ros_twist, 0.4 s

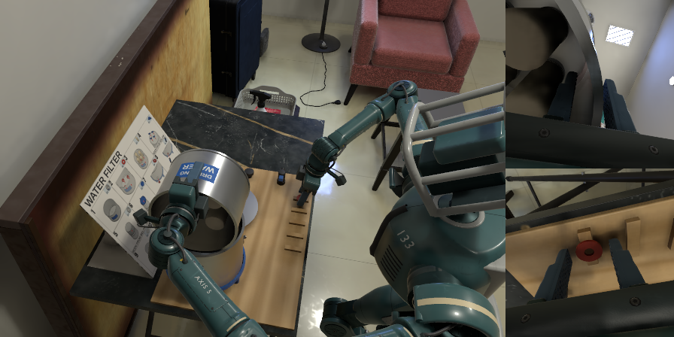R 343 -334 780, 22 1 -98, -1 100 0, 45. L 568 2 1144, -1 -100 -3, 0 -3 100, 30. Base. Camera 333 682 1836, 12 -72 -69, -98 -20 3

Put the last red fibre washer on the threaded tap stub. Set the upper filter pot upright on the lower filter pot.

right_twist: {linear: {x: 0.000, y: 0.000, z: 0.002}, angular: {x: 0.00, y: 0.00, z: 0.00}}
right_gripper: {position: 0.005}
left_twist: {linear: {x: 0.002, y: -0.007, z: 0.001}, angular: {x: 0.00, y: 0.00, z: 0.00}}
left_gripper: {position: 0.000}
cmd_vel: {linear: {x: 0.000, y: 0.000}, angular: {z: 0.000}}
